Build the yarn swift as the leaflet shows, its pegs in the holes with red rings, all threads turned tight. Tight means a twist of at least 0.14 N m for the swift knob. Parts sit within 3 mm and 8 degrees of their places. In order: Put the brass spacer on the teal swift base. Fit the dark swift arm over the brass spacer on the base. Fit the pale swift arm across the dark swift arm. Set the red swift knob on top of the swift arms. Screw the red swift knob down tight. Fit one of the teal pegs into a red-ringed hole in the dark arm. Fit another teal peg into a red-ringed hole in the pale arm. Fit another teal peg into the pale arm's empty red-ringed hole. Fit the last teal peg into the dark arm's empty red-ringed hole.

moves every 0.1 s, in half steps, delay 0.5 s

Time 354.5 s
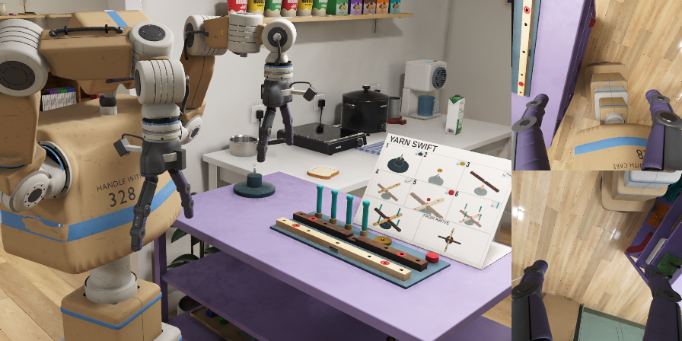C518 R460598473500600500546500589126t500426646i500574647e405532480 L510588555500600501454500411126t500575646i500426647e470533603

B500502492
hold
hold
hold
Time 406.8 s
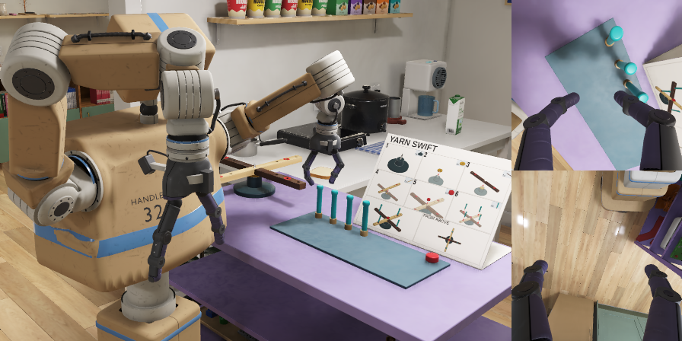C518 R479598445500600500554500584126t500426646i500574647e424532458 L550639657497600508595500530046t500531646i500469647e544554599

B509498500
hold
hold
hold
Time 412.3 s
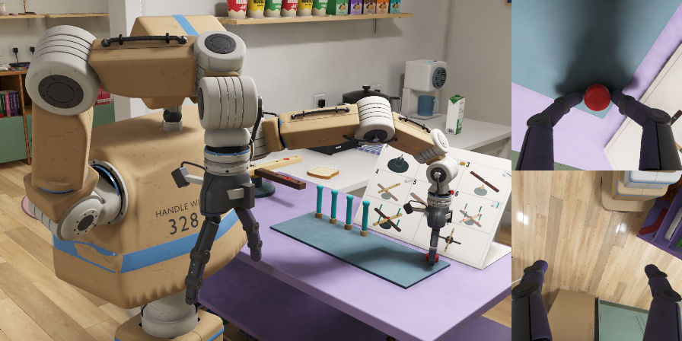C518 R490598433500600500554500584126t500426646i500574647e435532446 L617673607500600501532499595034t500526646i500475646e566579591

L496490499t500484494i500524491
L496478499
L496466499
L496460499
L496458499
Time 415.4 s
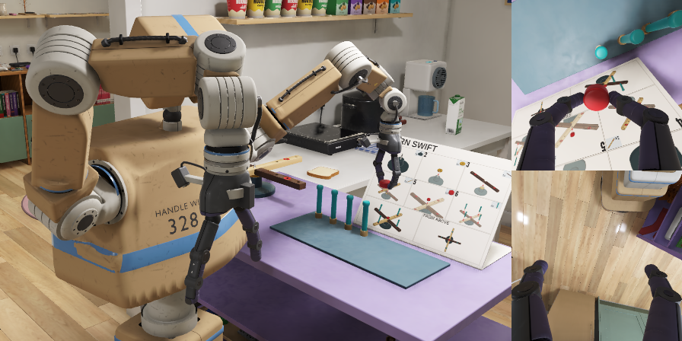C518 R490598433500600500554500584126t500426646i500574647e436532446 L592638652500600500463500593028t500522645i500478646e553550612

L495496503 B473507500
B462509500
B454511500
B447513500
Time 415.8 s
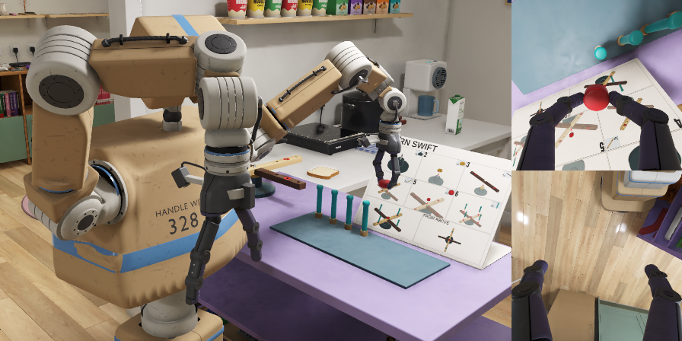C518 R490598433500600500554500584126t500426646i500574647e435532446 L591638652500600500463499593028t500522645i500478646e552550612

B440515499
B435516499
B433517500
B436516500
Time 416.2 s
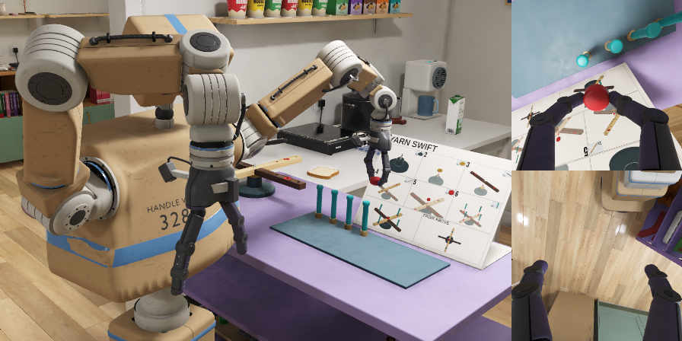C518 R479598445500600500554500584126t500426646i500574647e424532457 L580637664500600500463500593028t500522645i500478646e541550624

B437515500
L502496494500500500500 B440515500
B448513500
B455511500
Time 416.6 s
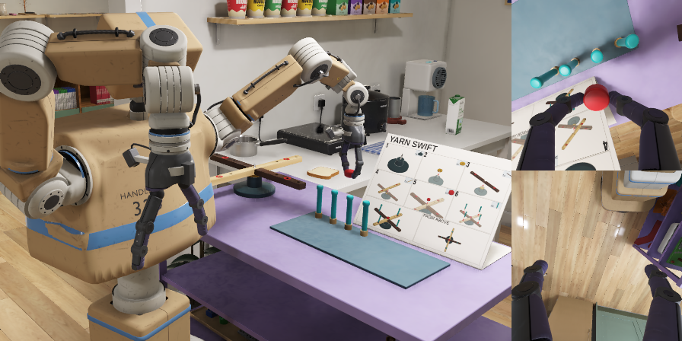C518 R460598465500600500554500584126t500426646i500574647e405532478 L562637684500600500463500593028t500522645i500478646e523550644

B464509500
B475506500
B485503500
hold
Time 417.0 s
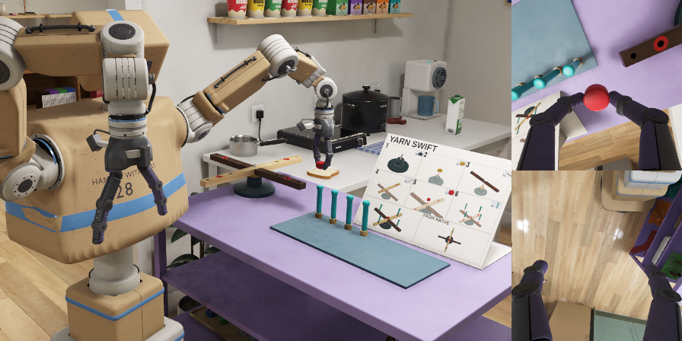C518 R442598484500600500555500584126t500426646i500574647e388532496 L544637702500600500463500593028t500522645i500478646e505550662

hold
hold
hold
hold
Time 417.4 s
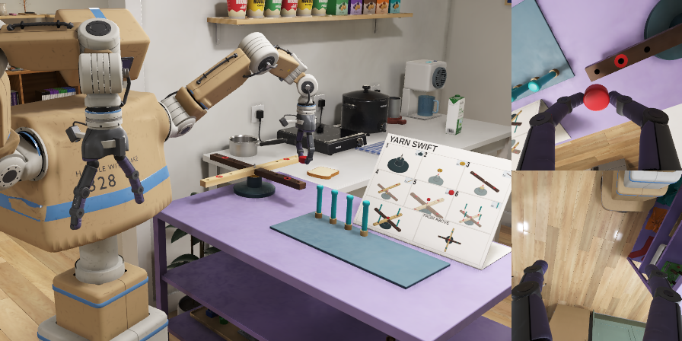C518 R434598492500600500555500584126t500426646i500574647e380532505 L536638711500600500463500593028t500522645i500478646e497550671

hold
hold
hold
L490492514500492500500
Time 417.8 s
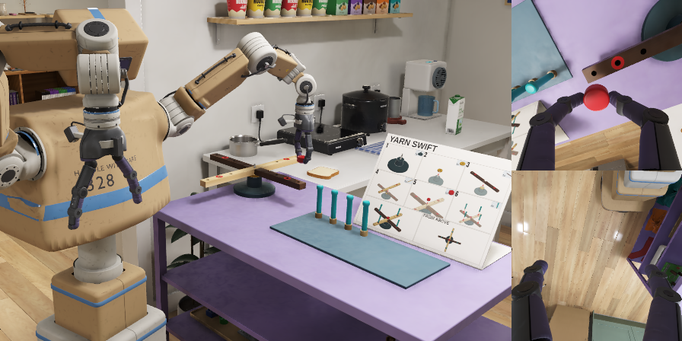C518 R435598492500600500554500584126t500426646i500574647e379532505 L536638711500600500463500593028t500522645i500478646e497550671

L479490530500484500500
L464504548500476500500
L454520562500472500500
L444526567500468500500
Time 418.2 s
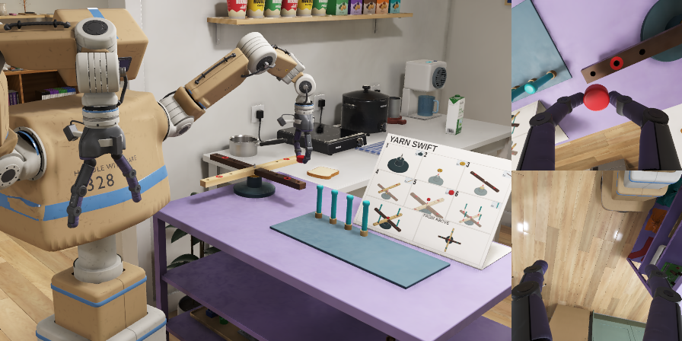C518 R434598492500600500554500584126t500426646i500574647e379532505 L536637711500600500463500593028t500522645i500478646e497550671

L435524569501466498500
R496498499 L429516569502466499500
L424510566502466501500
L421500561500466500500
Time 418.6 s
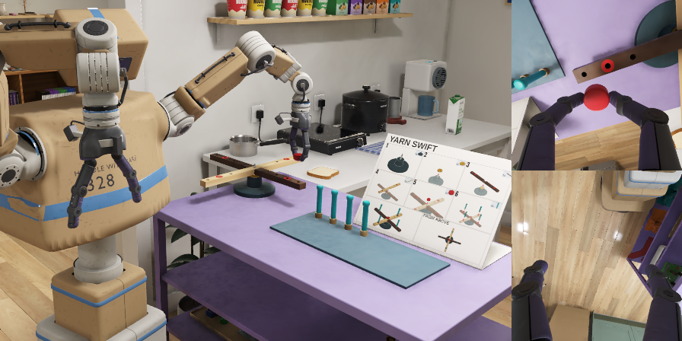C518 R434598493500600500554500584126t500426646i500574647e379532505 L530639720500600500449500586028t500522645i500478646e495550677

L420494555500468500500
L423492547500470500500
L436494534502476501500
L457502519501484502500
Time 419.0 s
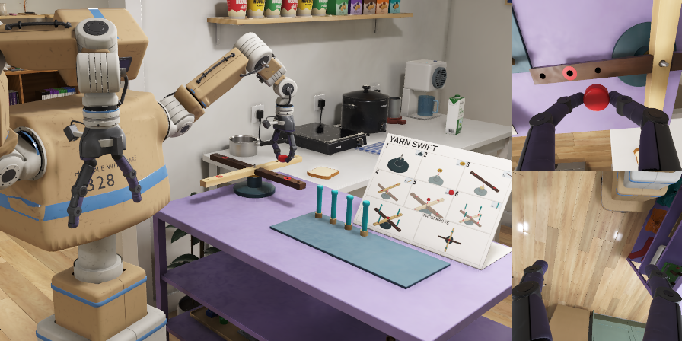C518 R434598493500600500554500584126t500426646i500574647e379532505 L517643734500600500432500573028t500522645i500478646e492551687

L477510508501490502500
L489516501
L496512501
L498506499
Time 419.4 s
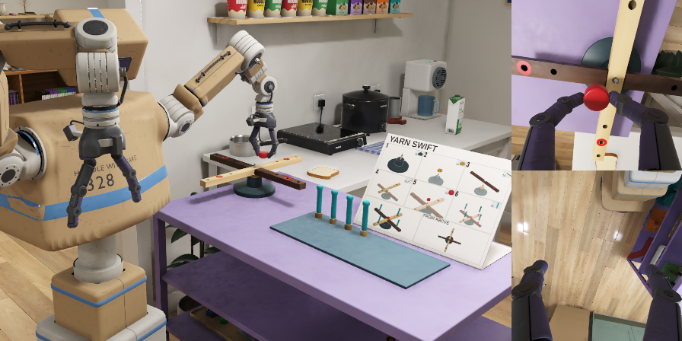C518 R434598493500600500554500584126t500426646i500574647e380532505 L500643745501600500416501554028t500522645i500478646e486550694

hold
hold
hold
L496504501499500498500
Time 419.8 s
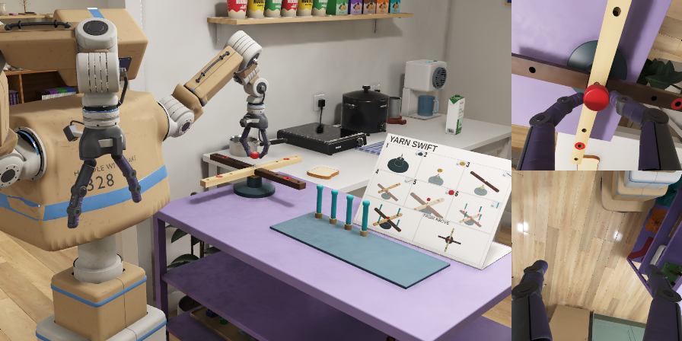C518 R434598492500600500554500584126t500426646i500574647e380532505 L497646746500600500413500550028t500522645i500478646e487551695

L495512503
L495516503
L498514501
L498512499
L499510498
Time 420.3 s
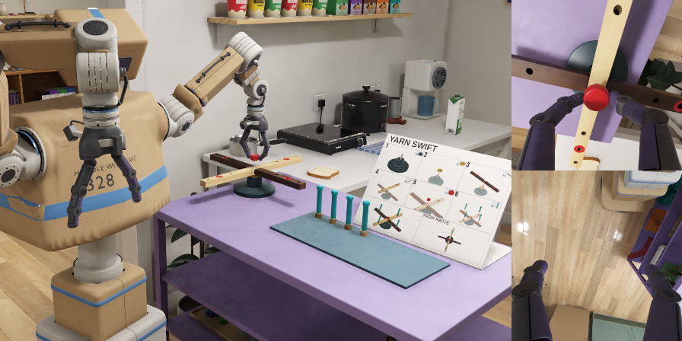C518 R434598492500600500554500584126t500426646i500574647e380532505 L497647746500600500413500550028t500522645i500478646e487552696

L496506499
hold
hold
L496496499500542500500
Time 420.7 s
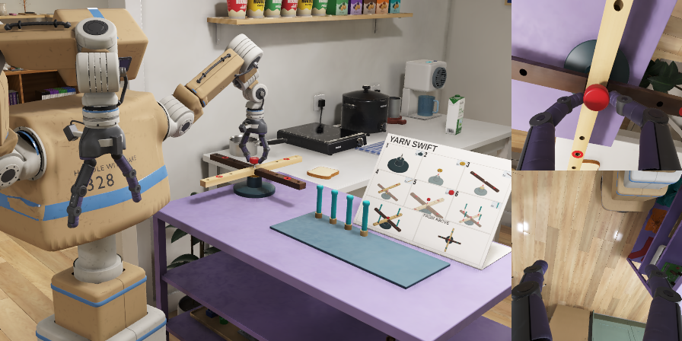C518 R434598493500600500554500584126t500426646i500574647e380532505 L497651747501600500413501550028t500522645i500478646e487554697

L498496499500586500500
L498496499502604501500
L496496499502606499500
L496496501501608498500
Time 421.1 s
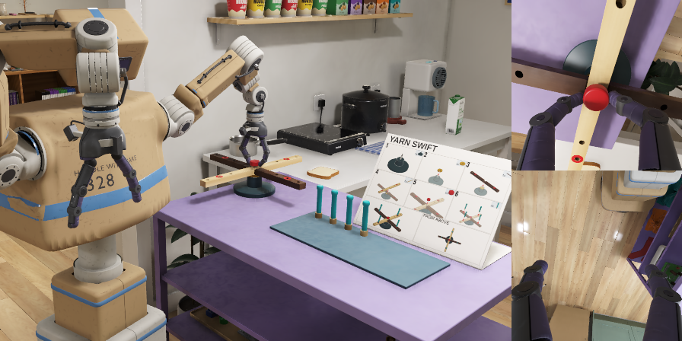C518 R434598492500600500554500584126t500426646i500574647e380532505 L497652747501600500413501550028t500522645i500477646e488555697

L496496501500606500500
L496496501500608500500
L496496501502604501500
L496496501502604501500
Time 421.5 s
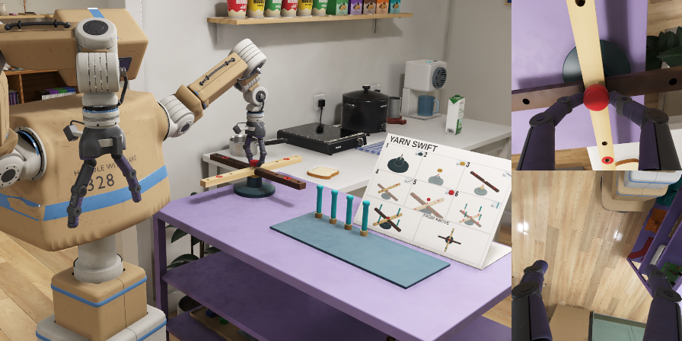C518 R434598493500600500554500584126t500426646i500574647e380532505 L497652747500600500456500590028t500522645i500477646e491558696

L496496501500608500500e506512500
L496496501501606498500e497498503
L496496501501608498500
L496496501502608499500e500498500
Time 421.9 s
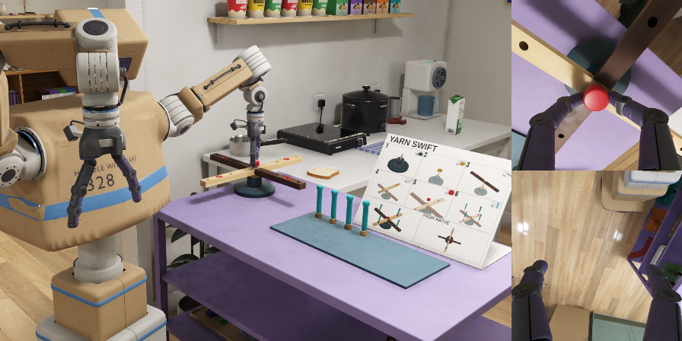C518 R434598492500600500554500584126t500426646i500574647e379532505 L497652747501600499533500594028t500522645i500477646e494563696

L497496503502606501500e498496499
L498496501502608501500e498496501
L496496501501606498500
L497496503501606498500e502504501
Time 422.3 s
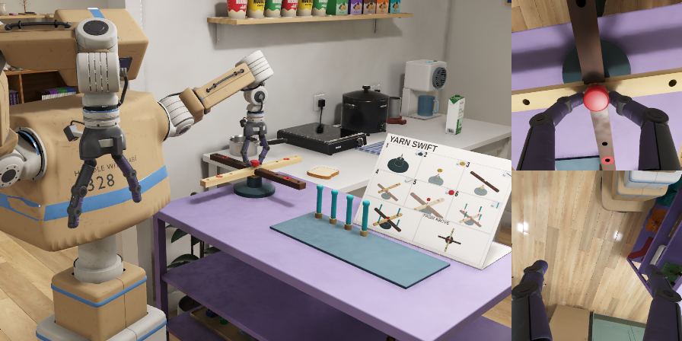C518 R434598492500600500554500584126t500426646i500574647e379532505 L497652746501600499594500535028t500522645i500478646e495565696

L497496503502604499500e498496499
L498496501502608499500e498496499
L498496501500606500500e498496499
L498496501500608500500e500500500
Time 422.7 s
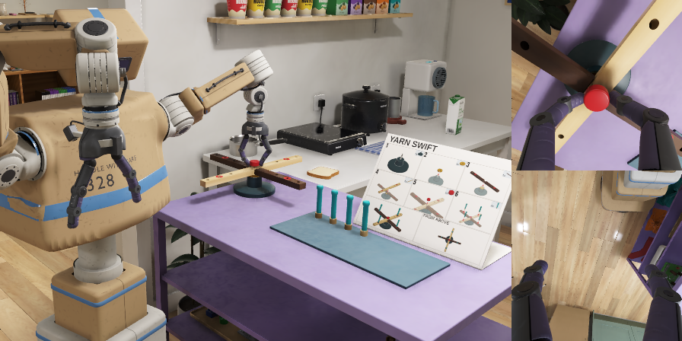C518 R434598492500600500554500584126t500426646i500574647e379532505 L497652746501600499590499457028t500522645i500478646e495565696

L498496501501604498500e500500500
L498496501501606498500e502504499
L498496501502606501500e501498498
L498496501502608501500
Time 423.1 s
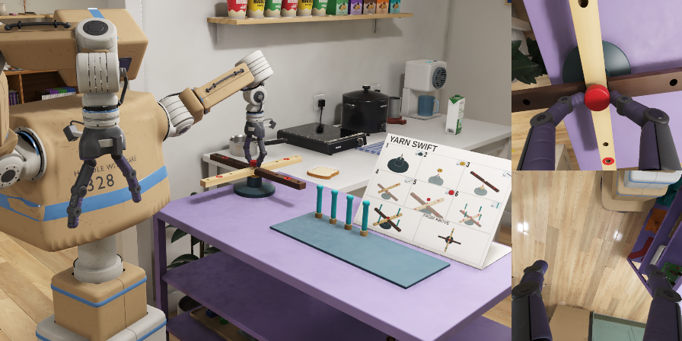C518 R434598492500600500554500584126t500426646i500574647e380532505 L497652747501600500544500410028t500523646i500478646e495564696

L498496499501598498500
L498496499500560500500
L498496499500524500500
hold
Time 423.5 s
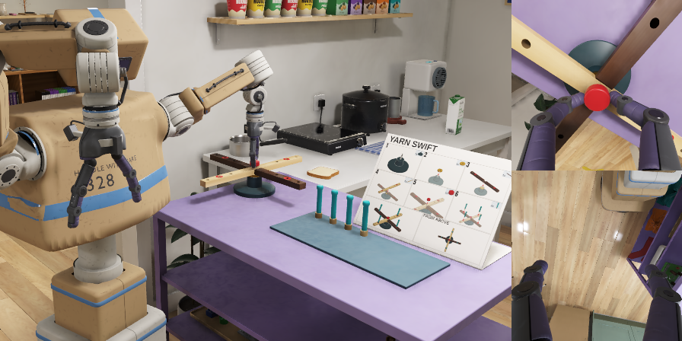C518 R434598493500600500554500584126t500426646i500574647e380532505 L497652747501600500468500405028t500523646i500479646e495565696

hold
Lt500487496i500517494
Lt500496499i500506499
Lt500501500i500499500
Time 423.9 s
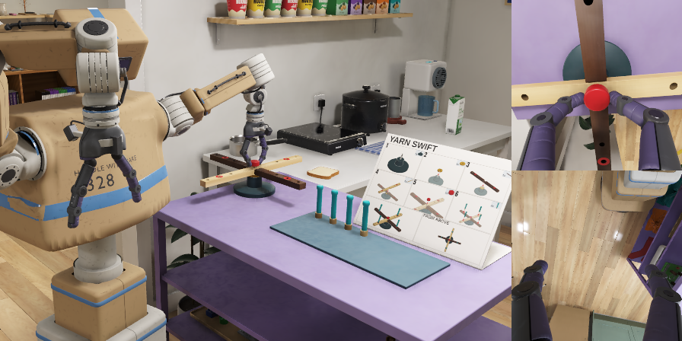C518 R434598493500600500554500584126t500426646i500574647e380532505 L497652747500600500422500438028t500523646i500478646e497567696

Lt500503500i500497500
Lt500504500i500496500
hold
Lt500501500
Lt500501500i500498500
hold
L497498497
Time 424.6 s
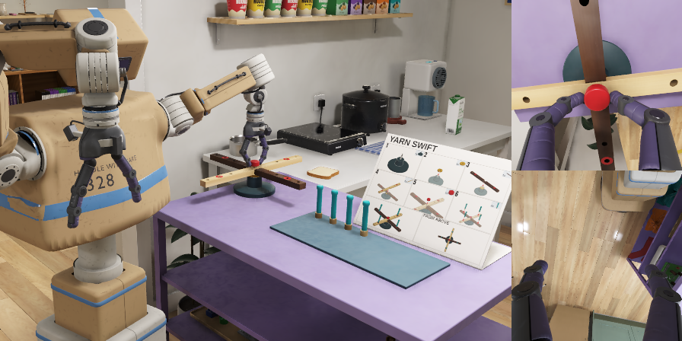C518 R434598492500600500554500584126t500426646i500574647e380532505 L497652747501600500422500438033t500526646i500476646e496567696

L497502497500494500500
L497500497500458500500
L496498499500418500500
L496496499500398500500
L498496499500392500500e487476501
L498496499500392500500
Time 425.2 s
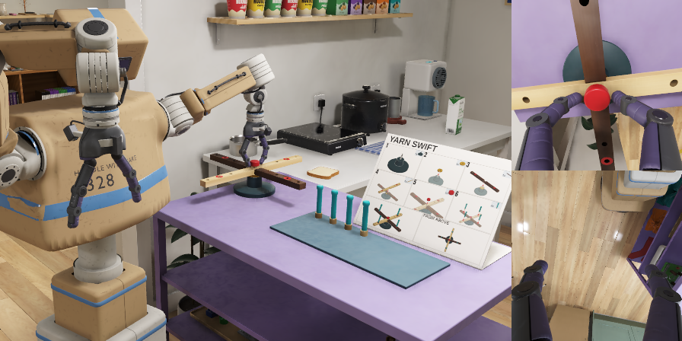C518 R434598493500600500554500584126t500426646i500574647e380532505 L497652747500600500422500437039t500528646i500472647e497567695

L496498499500392500500
L496498499500392500500
L499496498500392500500e483476501
L498496499500392500500
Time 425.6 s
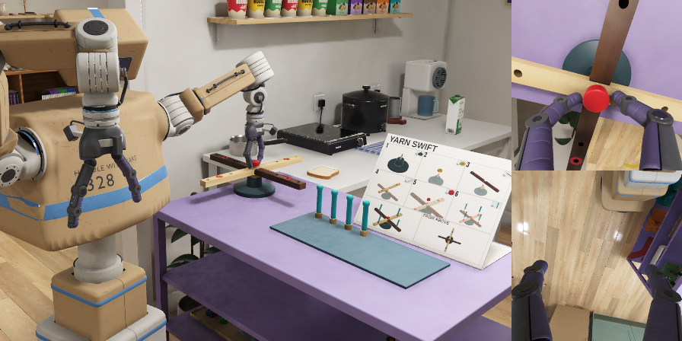C518 R434598492500600500554500584126t500426646i500574647e380532505 L497653746500600500479500402039t500528646i500472647e495563695

L498496499500394500500
L498496499500394500500
L498496499502392501500
L496496499500394500500e494492500
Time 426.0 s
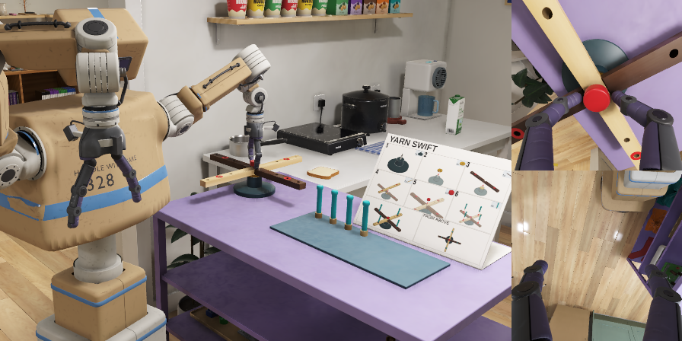C518 R434598493500600500554500584126t500426646i500574647e380532505 L497653746500600500556500417039t500528646i500472647e491558696

L496496499500392500500e500500500
L498498499500394500500e502502501
L498498499500394500500e502502501
L498498499500394500500e502502501
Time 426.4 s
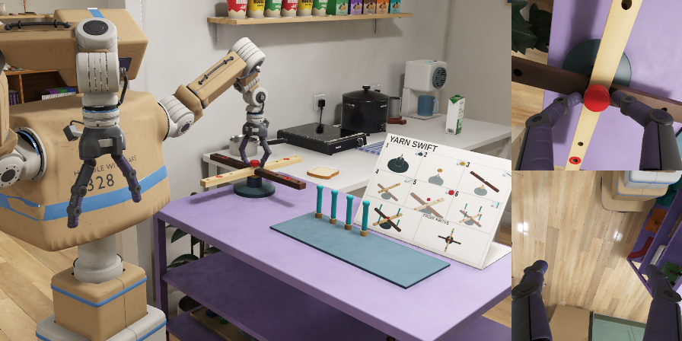C518 R434598493500600500554500584126t500426646i500574647e380532505 L497653746500600500596500471039t500528646i500472647e488554697

L496496499500394500500e500502500
L496496499500392500500e500500500
L498496499500392500500e500500500
L498496499500394500500e500500500
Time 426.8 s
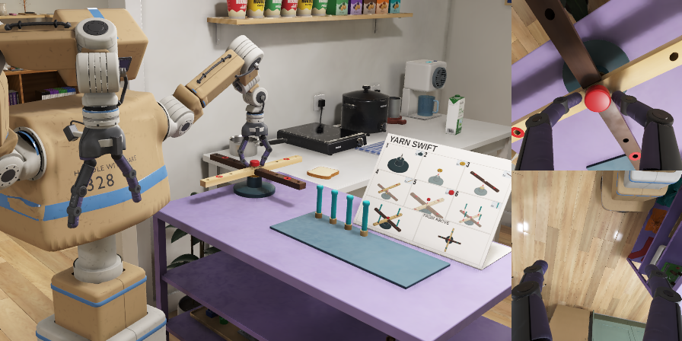C518 R434598493500600500554500584126t500426646i500574647e380532505 L497653746500600500583500556039t500528646i500472647e488554697

L498498499500394500500e500502500
L498498499500392500500e502502501
L498496499500394500500e502500501
L496496499501394498500e499500502
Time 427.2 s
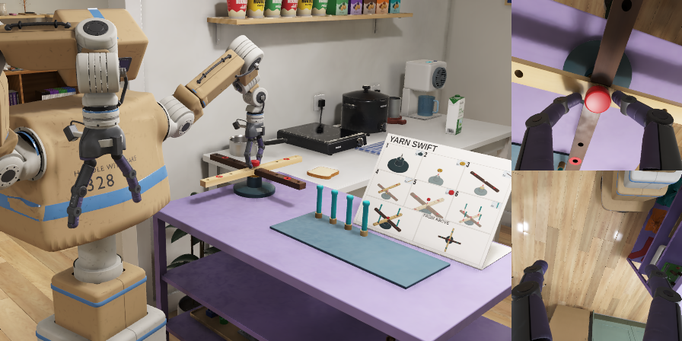C518 R434598492500600500554500584126t500426646i500574647e380532505 L497653746500600500528500596039t500528646i500472647e488554697

L496498499501400498500e500502500
L498496499500436500500
L498496501500476500500
hold
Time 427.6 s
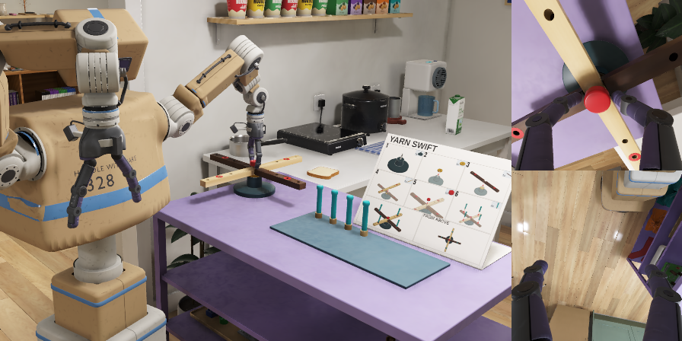C518 R434598493500600500554500584126t500426646i500574647e380532505 L497653746500600500452500588039t500528646i500472647e488554697

Lt500495500i500505500
hold
Lt500495500i500505500
Lt500498500i500502500
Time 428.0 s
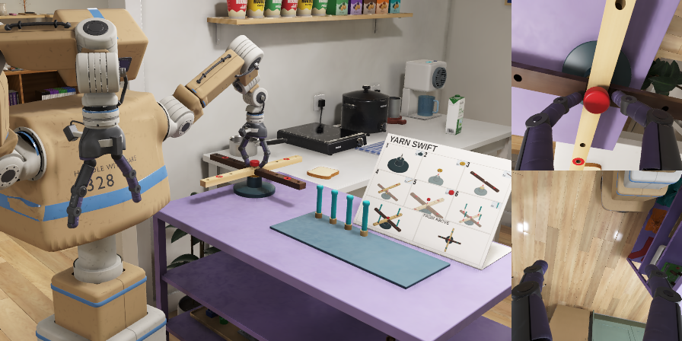C518 R434598492500600500554500584126t500426646i500574647e380532505 L497653746500600500412500548039t500528646i500472647e487554697

Lt500494498i500509497
Lt500488496i500518494
L498496499500508500500t500484494i500524490
L498496499500544500500i500523491
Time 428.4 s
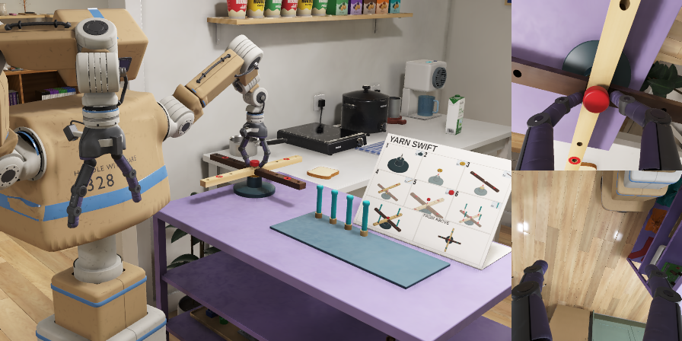C518 R434598492500600500554500584126t500426646i500574647e380532505 L497653746500600500412500547032t500524646i500476647e487554697

L498496499500582500500t500484494i500524491
L496496499500604500500
L496496499500606500500
L498496499500606500500
L498496499500606500500
